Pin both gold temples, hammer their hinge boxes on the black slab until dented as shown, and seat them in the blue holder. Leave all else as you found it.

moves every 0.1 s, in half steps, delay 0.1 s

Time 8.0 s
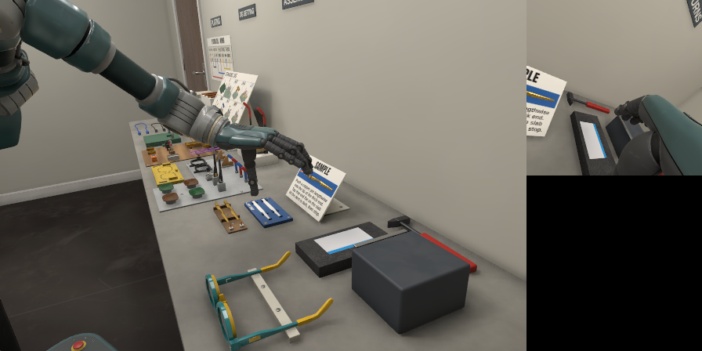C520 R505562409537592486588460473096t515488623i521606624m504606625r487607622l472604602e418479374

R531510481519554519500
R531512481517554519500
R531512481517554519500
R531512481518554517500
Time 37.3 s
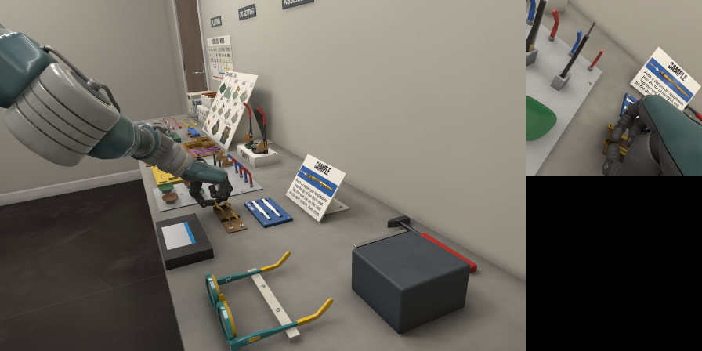C520 R465591450511599505592488537000t518536606i519554608m507544565r490541558l478541553e437516360

R492478487500472500500
R487478478500456500500
R484478473500446500500e527442444
R484476473500440500500e529434446
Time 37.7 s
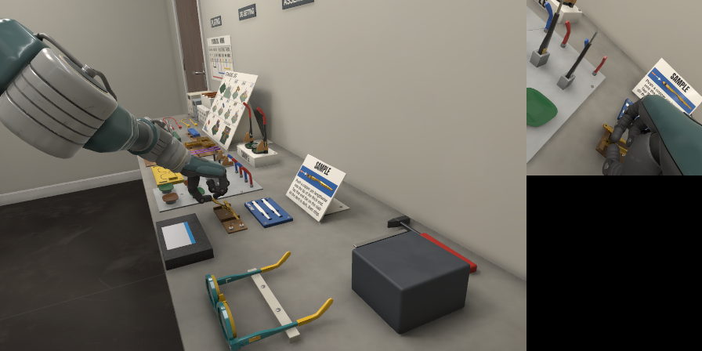C520 R463587447510599507581488557000t517536606i519554608m507544565r490542558l478541553e440508351

R484476473500438500500e526432451
R484480473500438500500e522434461
R482488473502438502500e524434473
R482494473502438502500
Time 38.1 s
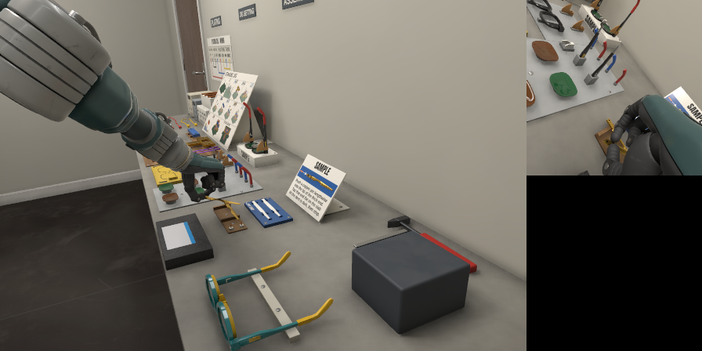C520 R460583441507599510548488587000t517536606i519554608m507544565r490542558l478541553e445495343

R482496473500438502500
R484496475500440500500
R488496476500446500500
R488498476500448500500
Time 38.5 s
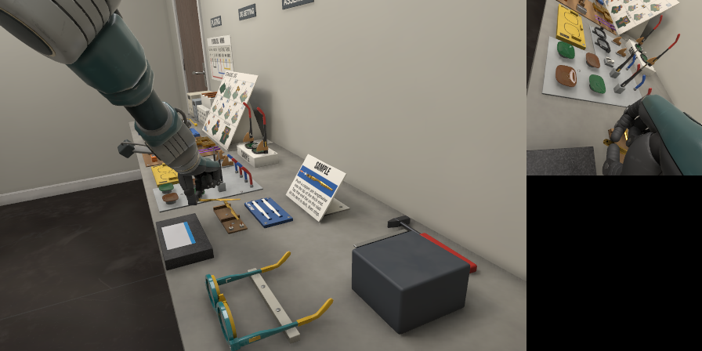C520 R456582436501599513507487599000t517536606i519554608m507544565r490542558l478541553e454480347

R488498474500446500500
R486500473500442500500e529450561
R486502473498438500500e518476551
R484504471498438500500e511492536
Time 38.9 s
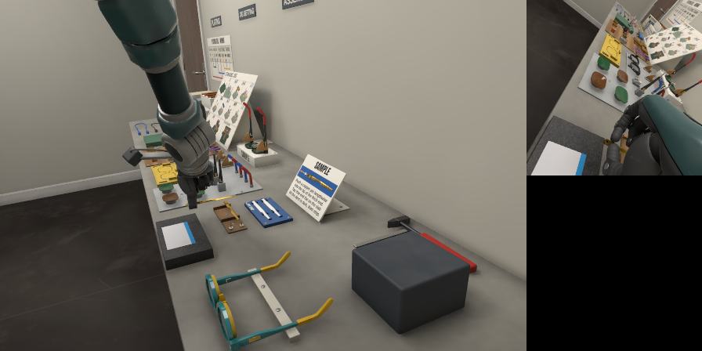C520 R454582430496599513468487594000t517536606i519554608m507544565r490542558l478541553e460469358

R484502473498438500500e506504527
R482506475500438500500e501516518
R481508477500438500500e499524518
R482512475500440500500e498532516
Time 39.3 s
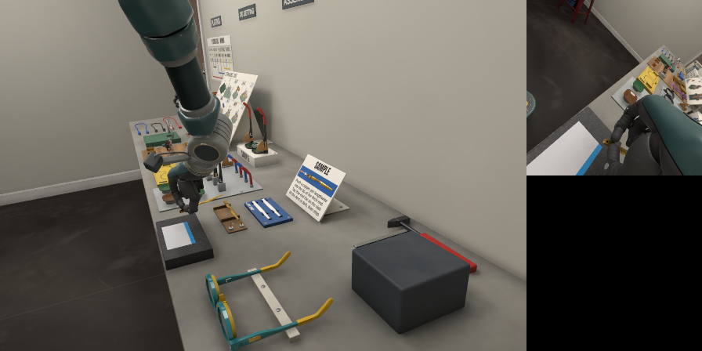C520 R451583424492599509430487570000t517536606i519554608m507544565r490542558l478541553e460471362

R482512475500440500500e496536514
R482514475498442500500e496538515
R485516477498450500500e494536513
R488516484500462500500e494530513
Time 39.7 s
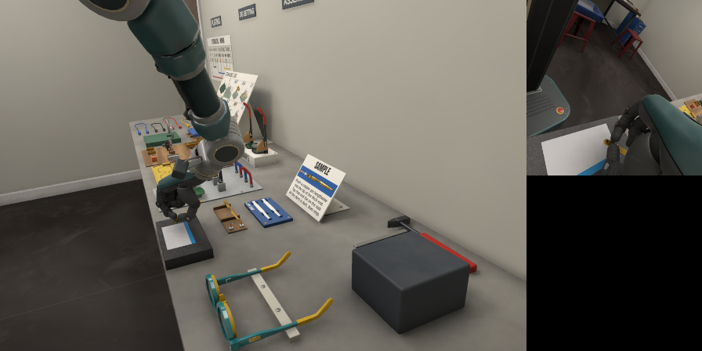C520 R447586418489599504407488535000t517536606i519554608m507544565r490542558l478541553e459478365

R491516493500478500500e494524509
R494514499e495520505
R498510500
R498504500
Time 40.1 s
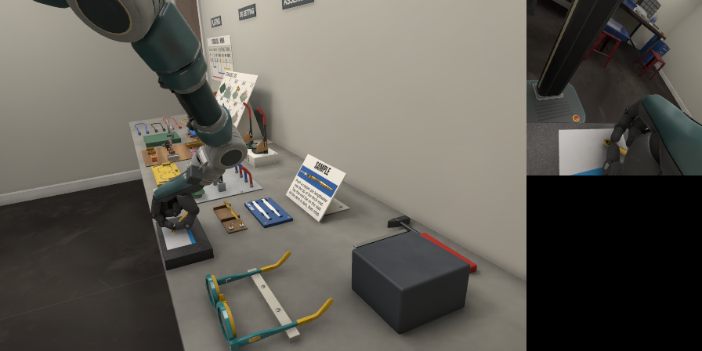C520 R446589416488599503403488522000t517536606i519554608m507544565r490542558l478541553e459482366

hold
R496500501
hold
hold
Rt501503499i500497499
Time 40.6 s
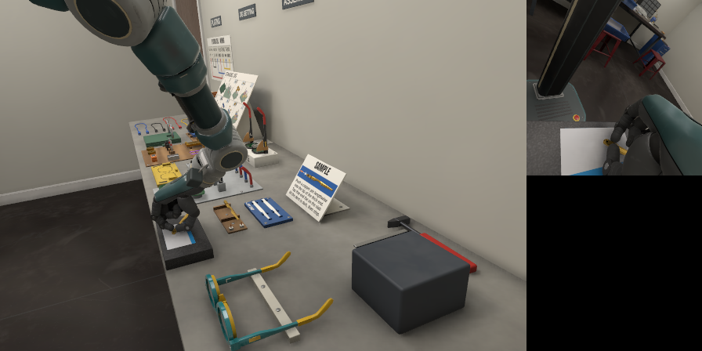C520 R446590417488599503403488522000t517536606i519554608m507544565r490542558l478541553e458482366

Rt500501500i500499500
Rt500499500i500501500
Rt500498500i500502500
Rt500497500i500503500
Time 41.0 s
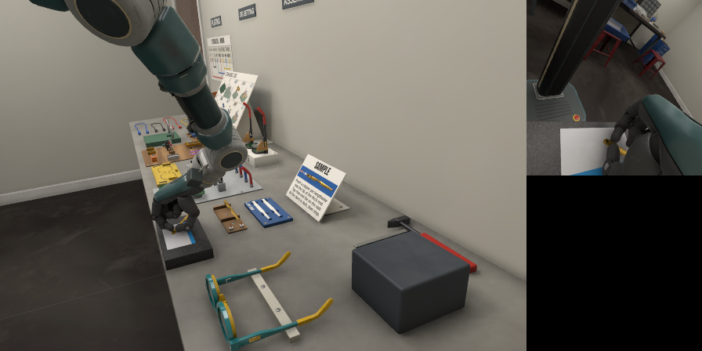C520 R446590417488599503403488522000t517535606i519554608m507544565r490542558l478541553e458482366

Rt500494501i499508500m500500503r500500502l500500502
Rt500497500m500500506r500500504
Rt500499500m500500506r500499503l501497503
Rm500500505r500500502l501498503
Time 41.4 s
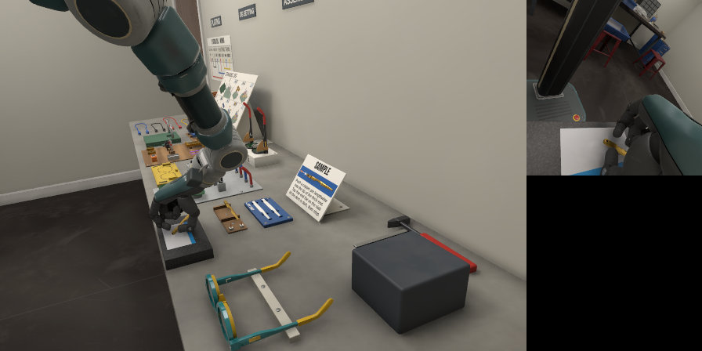C520 R446590417488599503403488522007t517531606i518562608m507544570r490541561l478540555e458482366

Rm500500503r500500502l501499503
Rm500500502r500500502
Rr500500502l500500502
Rr500500502
R498498500r500500502
R498492500l501500501
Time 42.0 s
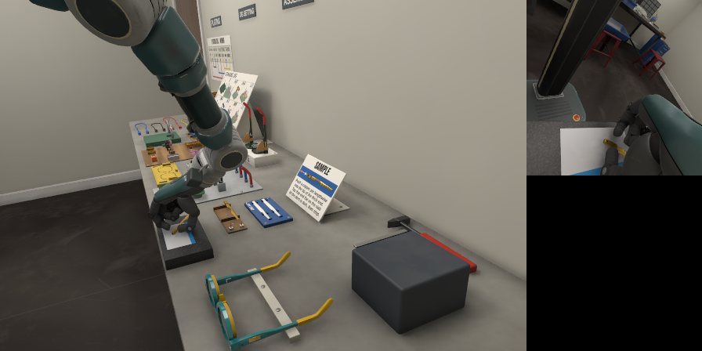C520 R446590416488599503403488522007t517531606i518562608m507544574r490541565l478539559e458482366

R500486500500504498500r500499501
R508478503499518496500
R518474503497532493500
R528474504497546491500
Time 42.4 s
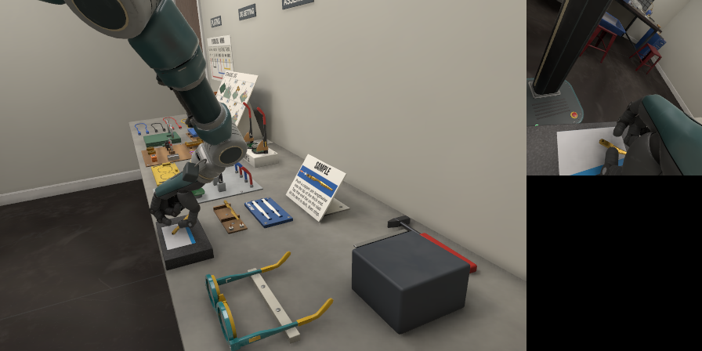C520 R449586417491600503406490534007t517531606i518562608m507544574r490540566l479539560e459479362

R532476505495554491500
R533478507495558493500
R533484507495560493500
R533490507497560495500
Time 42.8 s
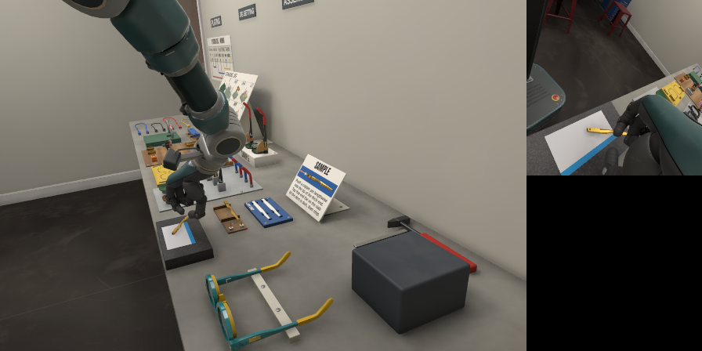C520 R456582418497600502427497569007t517531606i518562608m507544574r490540566l479539560e458474353

R533494507497558495500
R532496505499558492500
R532498505502556486500
R529500507505554481500
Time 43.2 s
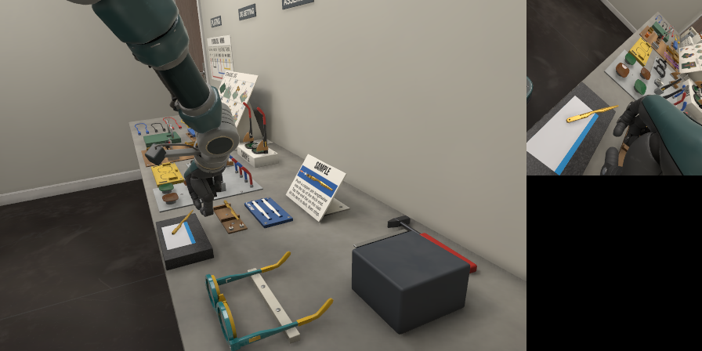C520 R464582419504600501462501592007t517531606i518562608m507544574r490540566l479539560e456471347

R527502506506554475500
R523504508505552470500
R523506510503548468500e515486535
R523510510498544463500e511508534
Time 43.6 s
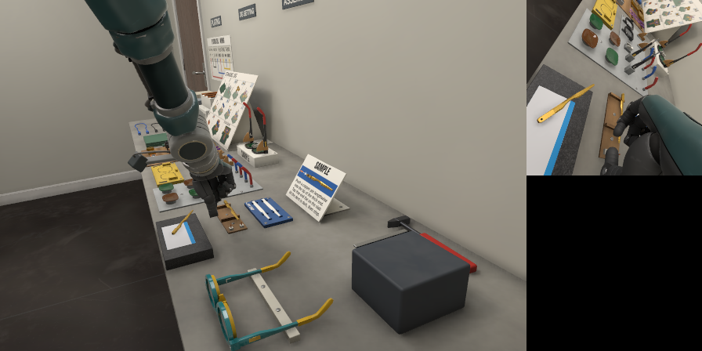C520 R470583421523597500498501600007t517531606i518562608m507544574r490540566l479539560e458467351

R519516505493542456500e504534527
R518518503489540454500e496560524
R515516504491538456500e489574519
R514514504493532465500e485570516
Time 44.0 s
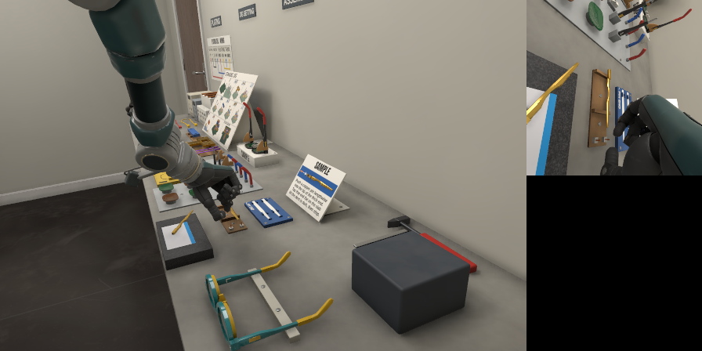C520 R476586422549586484528502596007t517531606i518562608m507544574r490540566l479539560e458478356

R510510504494524473500e487556516
R506504503496514485500e493532509
hold
hold
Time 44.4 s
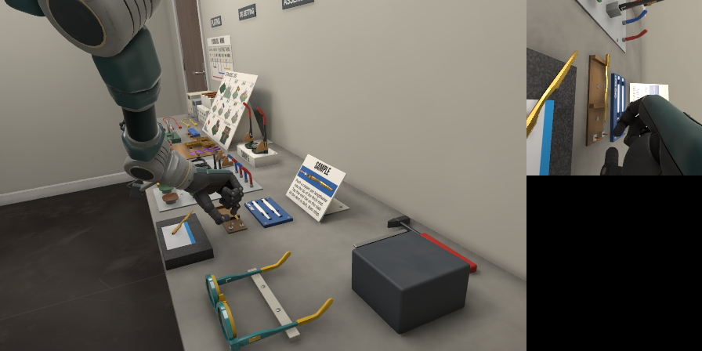C520 R478587422556579476539500592007t517531606i518562608m507544574r490540566l479539560e456485358

hold
R494504501497500493500
R491508505496500487500e493524509
R487512506494500485500e488534510
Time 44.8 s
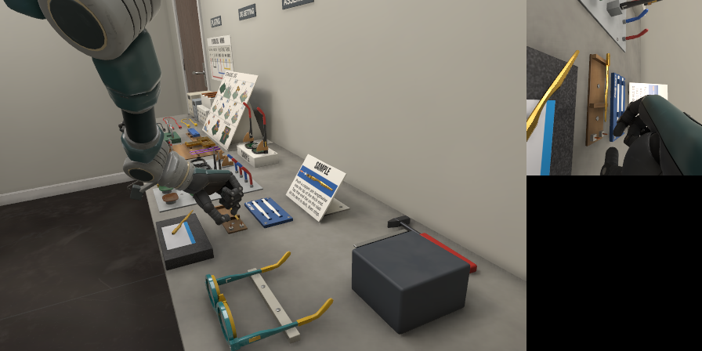C520 R477588422560576475539500592007t517531606i518562608m507544574r490540566l479539560e455487359

R487514506494500485500e488534512
R489514504496500489500
R493512503497500493500
R498510500
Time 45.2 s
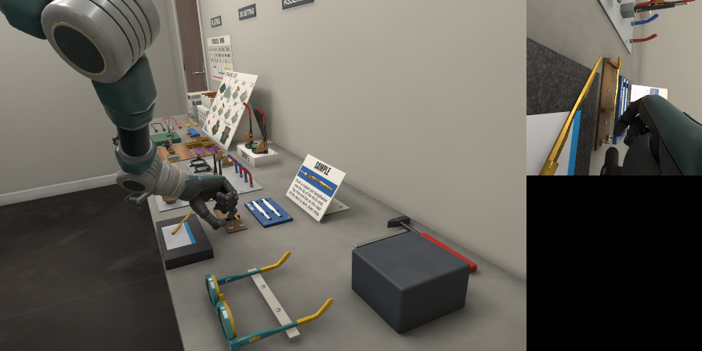C520 R476590423565571472539500592007t517531606i518562608m507544574r490540566l479539560e453493362

R498508500
hold
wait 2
R498500502
R498502502t500503500i500497500
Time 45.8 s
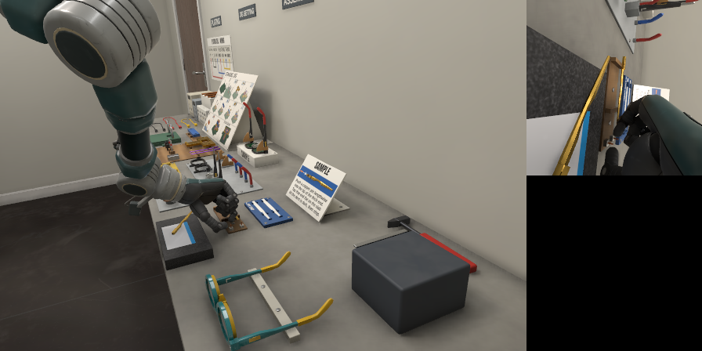C520 R476592423565570472539500592007t517531606i518562608m507544574r490540566l479539560e453494362

Rt500505500i500495500
Ri500495500
Ri501495500
Ri501495500
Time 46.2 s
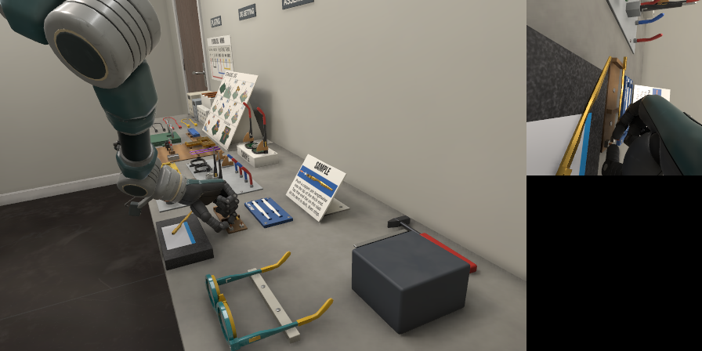C520 R476592423565570472539500592000t517536606i518557608m507544574r490540566l479539560e453494363

Rt500501500i501495500
Rt500502500i500496500
Rt500503500
Rt500504500
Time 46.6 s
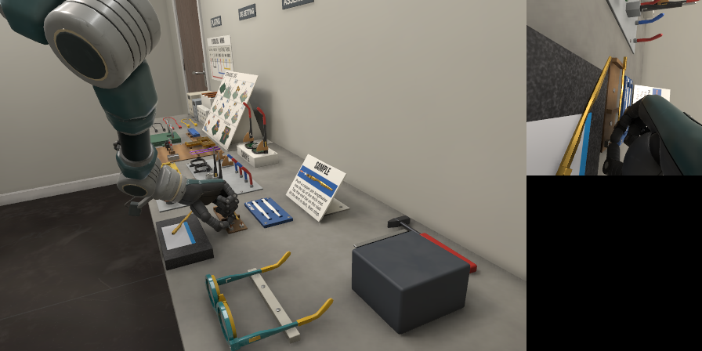C520 R476592423565570472539500592000t517538607i519552608m507544574r490540566l479539560e453494363

Rt500505500
Rt500500499i500499499
Rt501502498i501496498r500500499l500501499
Rt501504497i501495497m500500497r500500497l500500497
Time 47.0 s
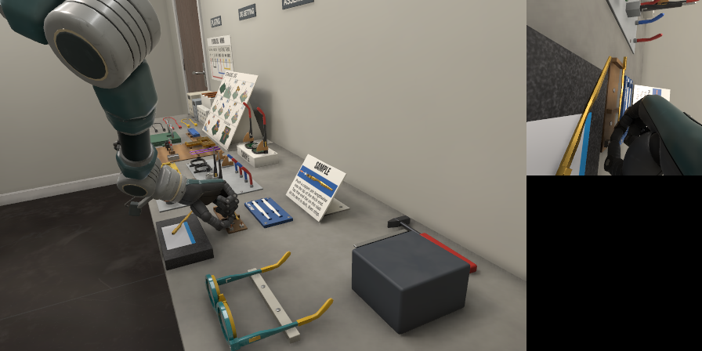C520 R476592423565570472539500592000t517539606i519552608m507544574r490540566l479539559e453494363

Rl501500497
Rm500500497r500500497l501500497
R498496500m500500497r500500497l501501497
R498494500m500500497r500500497
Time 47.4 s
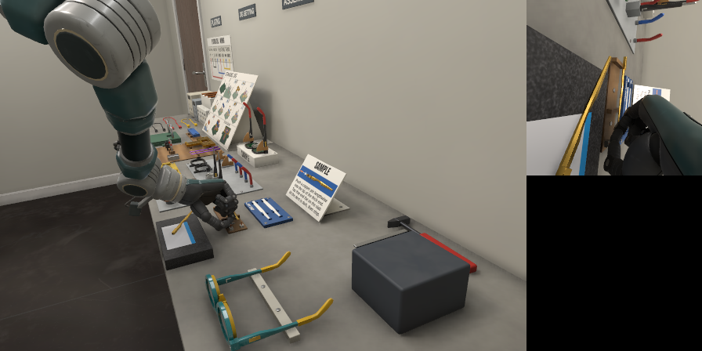C520 R476592423565570472539500592000t518540606i519551608m507544570r490540562l479539555e453494363

R498492500m500500497r500500497l500501498
R496490499m500500497r500501498l500501498
R496486501m500500497
R498484502r500501499l500501499
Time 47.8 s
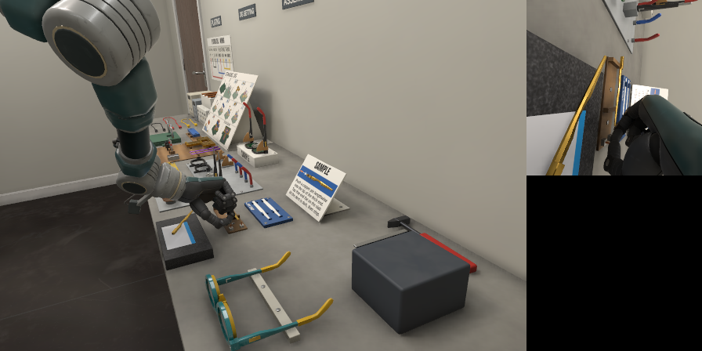C520 R476590423565570472539500592000t518540606i519551608m507544566r490541559l479541553e453493362

R498482502t500502499i500498498r500501499
R498486500m499500501r500501500l500500501
R498492500m499500502r500500501
Rr500500502l500499502
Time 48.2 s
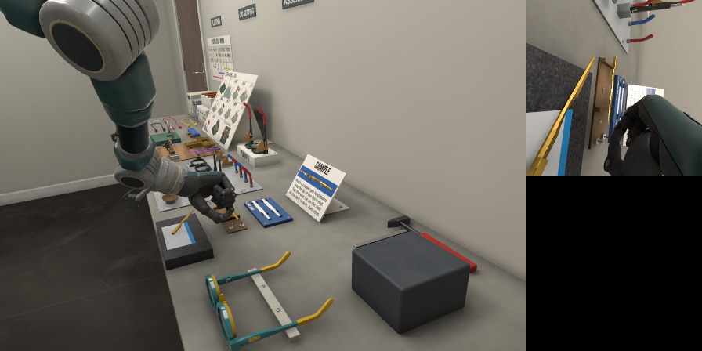C520 R476588423565570472539500592000t517540606i519551607m506544566r490542559l478541553e454492360

Rm500500502
hold
Rt500500499i500499499r500500501
Rt500497500i499504500m500500502r500500502l500500502
Rt500492502i499510501m500498504r500499505l501499504
R498500500500498502500t500492501i498511501m500498504r500499505
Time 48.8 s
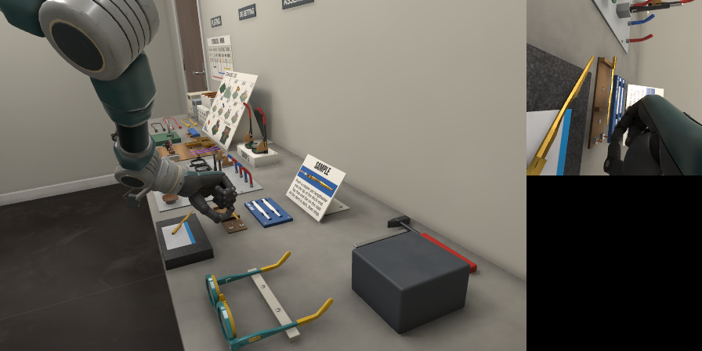C520 R476588423565570472539500592000t517536606i519556608m506543570r490541563l478540557e454492360

Ri499507500m500499503r500499503l501499503
R498498500500500500500l500500502
Rm500501501l500500501
Rm500501501
R498502502m500501501
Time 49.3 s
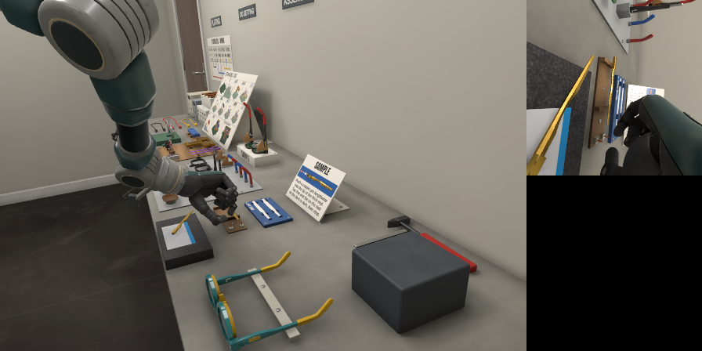C520 R476588423565571472539500592007t517531607i518563608m506542573r490540566l479539560e454491360

R498506502m500501501
R498510500m500501501
R498512500
R498514500t500501500
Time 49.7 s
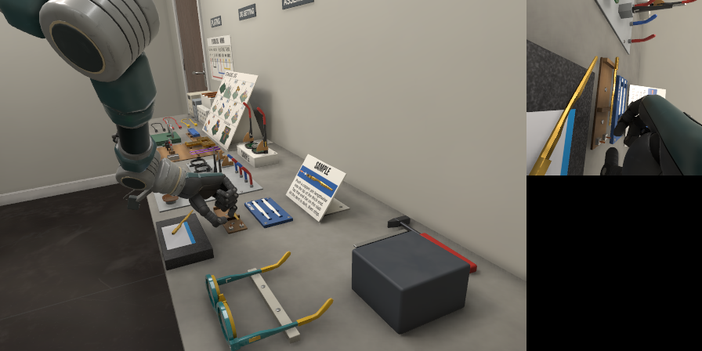C520 R476589423565571472539500592008t517531607i518563608m506543574r490540566l479539560e453493361

R500512500
R498508500
hold
hold
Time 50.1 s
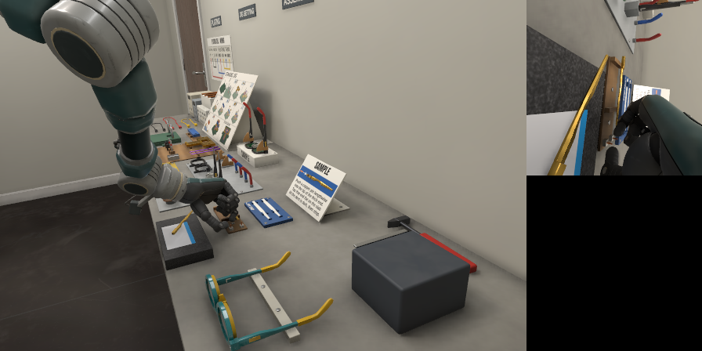C520 R476592423565571472539500592007t517532607i518563608m506544574r490540566l479539560e453494362

hold
R498500500
Rt500502500i500498500
R498500500t500504500i500496500
hold
Rt500503500i500496500
Ri500496500
Ri500496500
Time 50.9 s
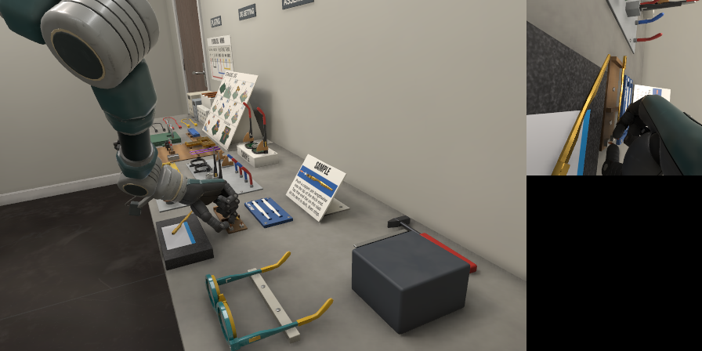C520 R476592423565571472539500592000t517536607i518558608m506544574r490540566l479539560e453494362

Rt500502500i501495500
Rt500502500i501495500
Rt500503500
Rt500504500
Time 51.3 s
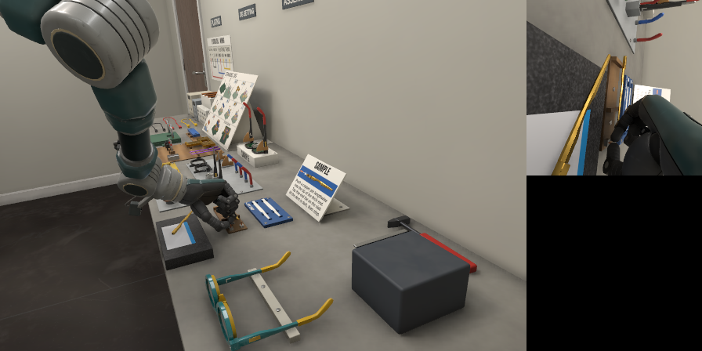C520 R476592423565571472539500592000t517538607i519553608m506544574r490540566l479539560e453494362

Rt500504500
Rt500501499i500498499
Rt501503497i501495497m500500498r500501498l500500498
Rt501504497m500500497r500500497
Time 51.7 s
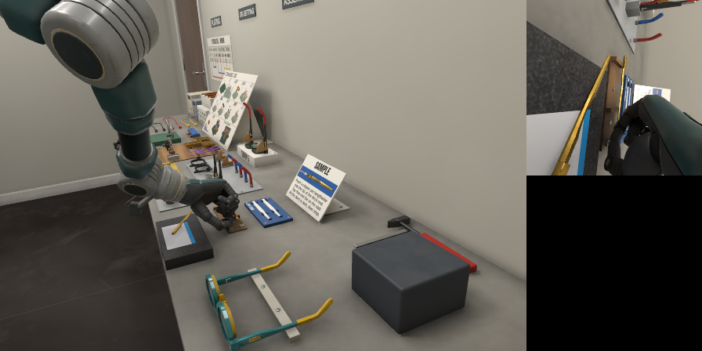C520 R476592423565571472539500592000t517540607i519552608m506544574r490540566l479539560e453494362

Ri501495497m500500497l501500497
Rm500500497r500500497
Rm500500497r500500497l501501497
R498496500m500500497r500500497
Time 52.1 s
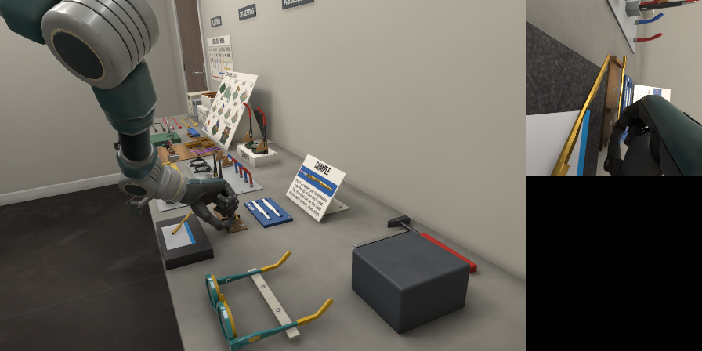C520 R476592423565571472539500592000t518540607i520552608m506544570r491540562l479539556e453494362

R498494500m500500497r500500497l500500498
R498492500m500500497r499501498l500500498
R498488502e506490501
R498484502
